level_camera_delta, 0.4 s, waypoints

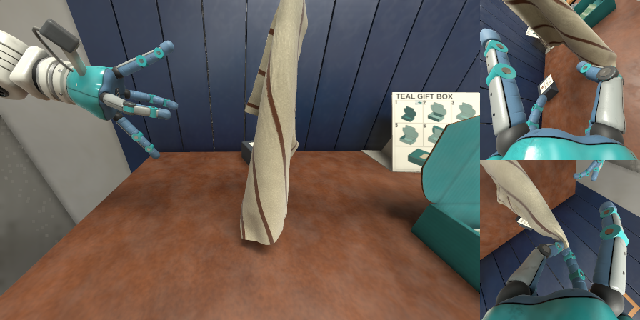R 78 -135 280, -47 70 54, -26 -69 67, 0, tips 0 1 123, 76 0 122, 0 9 126, -75 0 122. L -130 54 295, 93 31 20, 21 -1 -98, 70, tips 0 42 124, 93 0 111, 0 -42 124, -95 0 110. Base. Head 0 28. Camera 324, 0 47 88, 100 0 0

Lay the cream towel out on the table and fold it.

R500500500t500517489i501500500m500470479r500500500 L499500499500499500501t500500500i502500498m500500500r498500498 B500500500 E500500
